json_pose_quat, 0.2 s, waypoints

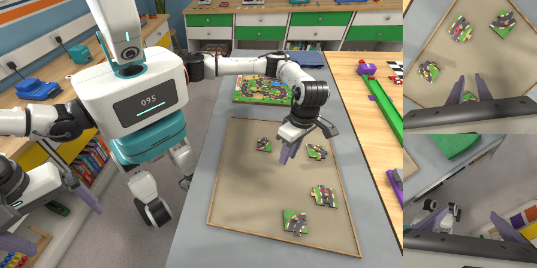R 341 -319 195, 0 0 -100, 0 -100 0, 128. L 480 300 66, -1 0 -100, -3 -100 0, 32. Base. Camera 670 -147 628, -60 37 -71, 59 80 -8
{"right": {"position": [0.341, -0.319, 0.195], "rotation": [0.001, 1.000, 0.000, 0.000], "gripper": 0.128}, "left": {"position": [0.480, 0.300, 0.066], "rotation": [0.001, 1.000, -0.013, -0.004], "gripper": 0.032}, "base": [0.000, 0.000, 0.000]}

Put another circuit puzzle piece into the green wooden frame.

{"right": {"rotation": [0.000, 1.000, 0.000, 0.000]}, "left": {"position": [0.526, 0.258, 0.066], "rotation": [0.000, 0.994, 0.114, 0.002]}}
